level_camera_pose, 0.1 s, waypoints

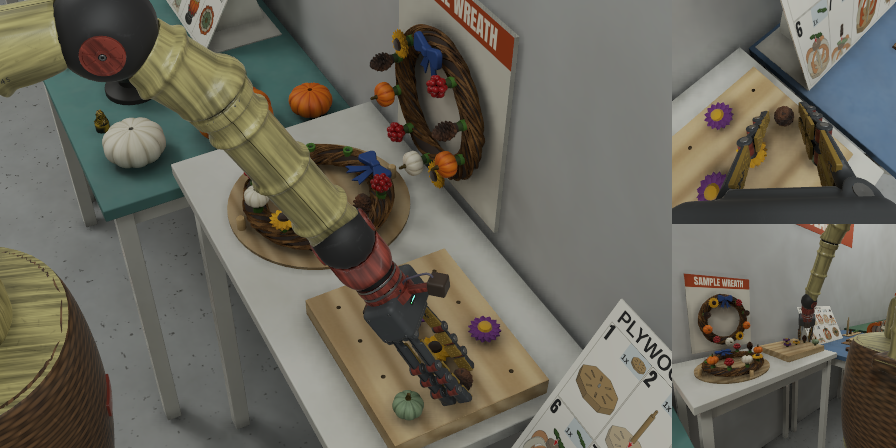R 130 1116 856, 55 81 -19, -32 -1 -95, 48. Base. Camera 1151, -2 69 72, 100 3 0
R533779464555581481468499405048 B500500500

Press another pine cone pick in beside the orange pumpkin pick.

R533779464555581482469500405008 B500501500
